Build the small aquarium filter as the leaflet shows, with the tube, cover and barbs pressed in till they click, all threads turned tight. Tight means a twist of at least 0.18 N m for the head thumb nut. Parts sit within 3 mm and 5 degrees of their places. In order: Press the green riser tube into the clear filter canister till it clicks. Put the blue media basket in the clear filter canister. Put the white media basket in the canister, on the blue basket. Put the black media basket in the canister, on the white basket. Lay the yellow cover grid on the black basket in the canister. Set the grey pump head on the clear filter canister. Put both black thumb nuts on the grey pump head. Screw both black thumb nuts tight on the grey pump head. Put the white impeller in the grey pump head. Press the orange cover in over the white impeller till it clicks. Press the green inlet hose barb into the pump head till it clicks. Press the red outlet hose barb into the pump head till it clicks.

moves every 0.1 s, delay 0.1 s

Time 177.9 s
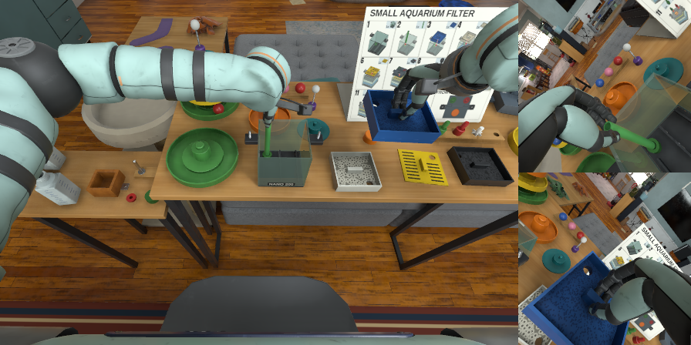C557 R567583333500600500501500600007t513529605i520549605m506548605e627537264 L505605349499600501492501400007t513471605i521451605m506452605e430553311 E500554

L499505498
L499506499
L499505499
L499503499
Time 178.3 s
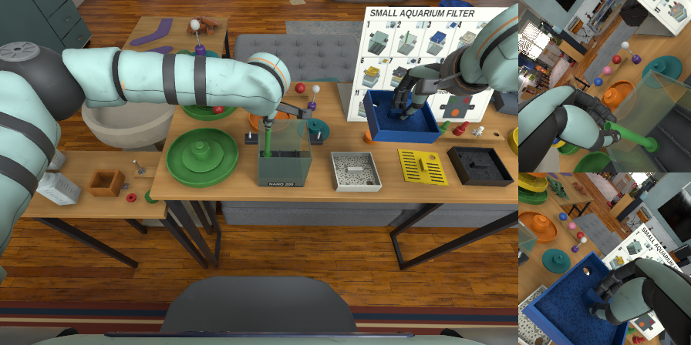C557 R567583333500600500501500600007t513529605i520549605m506548605e627537264 L505607349499600501492501400007t514471605i521450605m506452605e430554311 E500554

Rt501516495m499489494
hold
hold
Lt500496499i499502499m500502499
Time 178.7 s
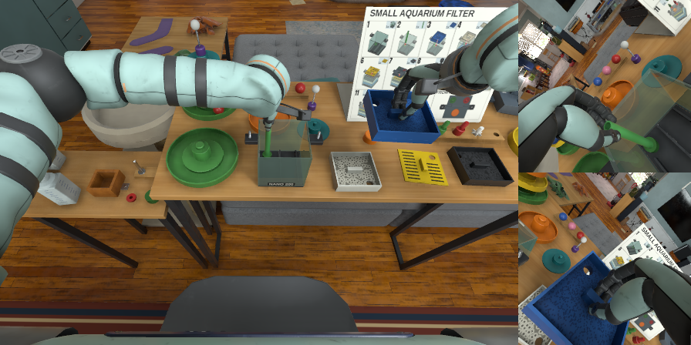C557 R567583333500600500501500600007t514528605i520549605m507547605e627537264 L505607349499600501492501400007t514471605i521450605m506452605e430554311 E500554

Lt499500500i500501500m500501500
Lt500501500i500499500m500499500
Lt500501500i500498500m500498500
Lt500502500i500497500m500497500
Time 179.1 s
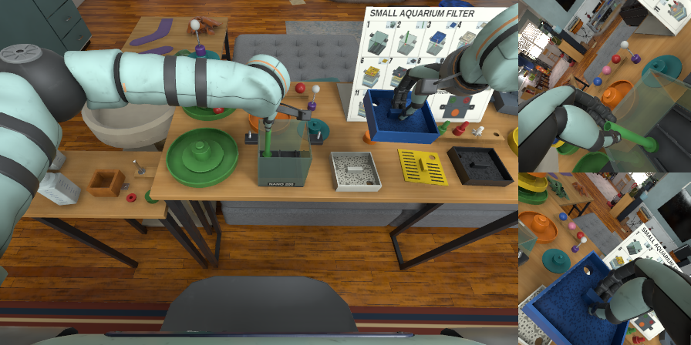C557 R567583333500600500501500600007t514528605i520549605m507547605e627537264 L505607349499600501492501400010t513472605i521449605m506451606e430554311 E500554

Lt500503500i500497500m500497500
Lt500504500i500497500m500496500
Lt500502500i500499500
hold
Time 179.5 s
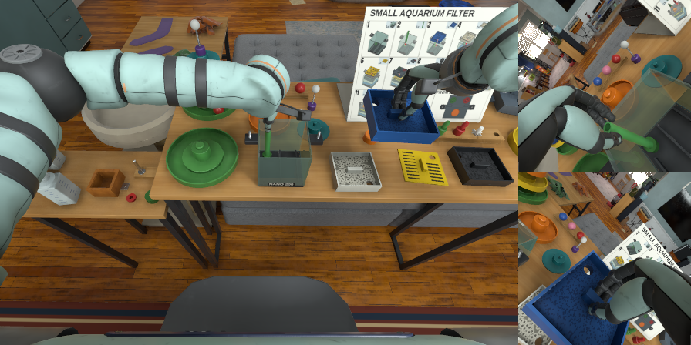C557 R567583333500600500501500600007t514528605i520549605m507547605e627537264 L505607349499600501492501400016t513475605i521446605m506447605e430554311 E500554

Lm500498500
L499498499
L499493500500500499500
L499490501
L499491500499500499500
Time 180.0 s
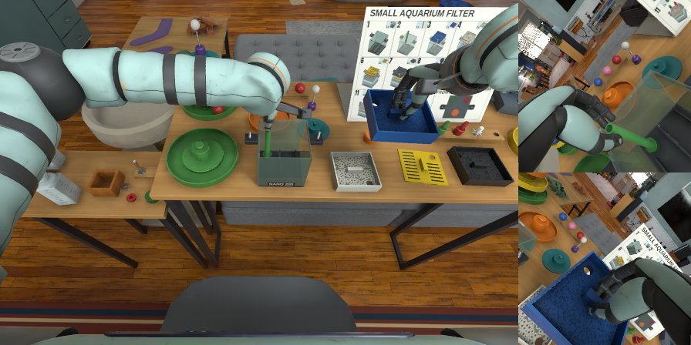C557 R567583333500600500501500600007t514528605i520549605m507547605e626537264 L505605349499600501492501400018t513476605i521446605m506445605e430553311 E500554

L499494500
Rt501517494i499496499 Li499500500
hold
hold
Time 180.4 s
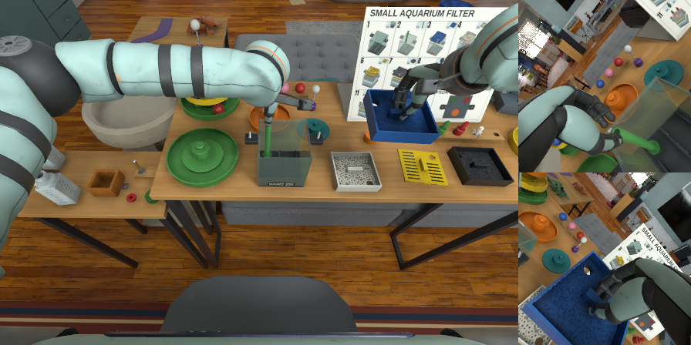C557 R567583333500600500501500600007t514528605i520549605m507547604e627537264 L505603350500600500492500400018t513476605i520446605m506445605e429552311 E500554

hold
hold
L500500498
hold
hold
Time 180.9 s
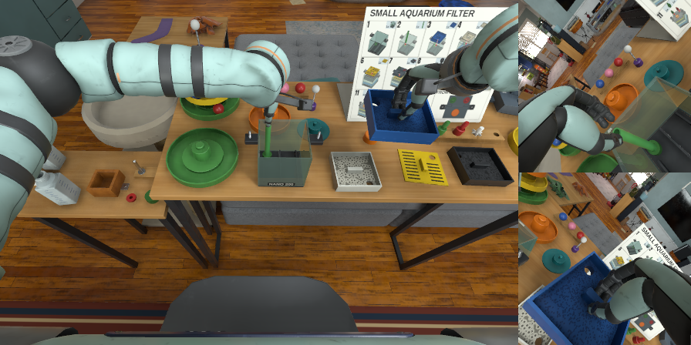C557 R567583333500600500501500600007t515528605i520549605m507547604e627537264 L505603350500600500492500400018t513476605i520446605m506445605e430552311 E500554

L499501499
hold
Lt499496500i500502500m499503500
Lt499493500i500505500m499505500
Lm500505500
Lt500494500i500505500m500505500
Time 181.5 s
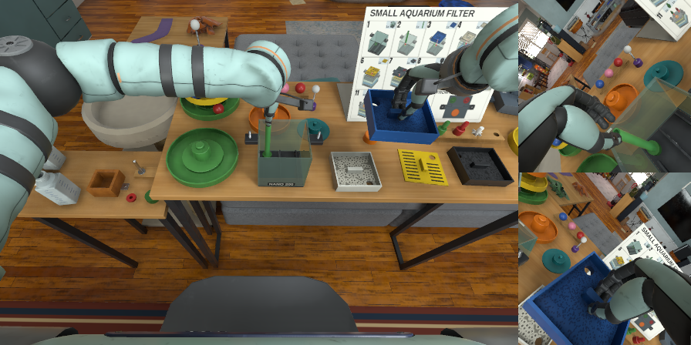C557 R567583333500600500501500600007t515528605i520549605m507547604e627537264 L505603350500600500492500400010t512471605i520449605m505449605e430552311 E500554

Lt500494500i500505500m500505500
Lt500494500i500505500m500505500
Lt500496499i500506500m500505500
L499503499t501495498i500502499m500502499
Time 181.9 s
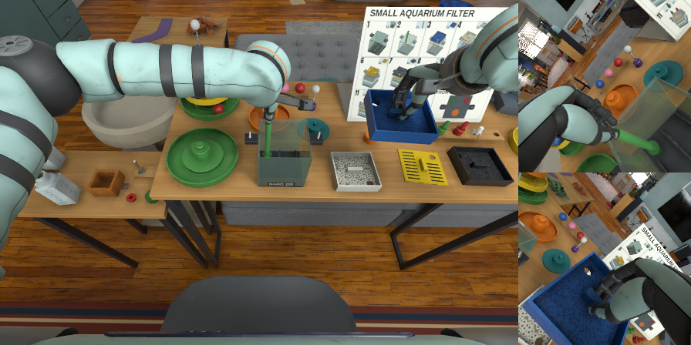C557 R567583333500600500501500600007t515528605i520549605m507547604e627537264 L505603350500600500492500400000t512465605i520454606m505454606e430552311 E500554

L499504499t501487495i499506497m500505497
L499505499t501486495i498506497m499506497
L499507499t502480491i497510496m499509495
L498508499t503476487i497513494m499512493
